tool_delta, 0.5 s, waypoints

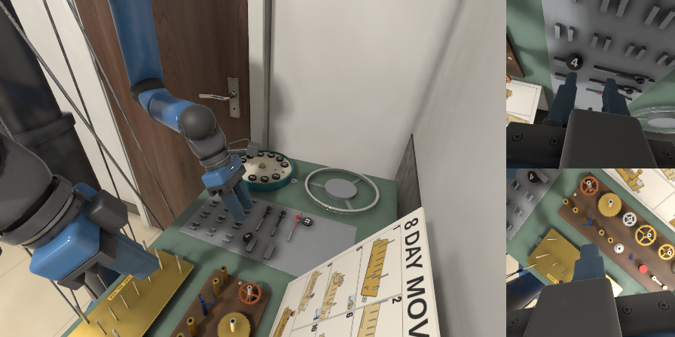R -146 288 204, 41 89 19, 43 0 -90, 0. L -29 410 438, 40 89 -22, 39 5 92, 34. Base. Camera 477, -1 56 83, 100 2 0

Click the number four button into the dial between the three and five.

R500500500 L507474521501491508500 B500500500
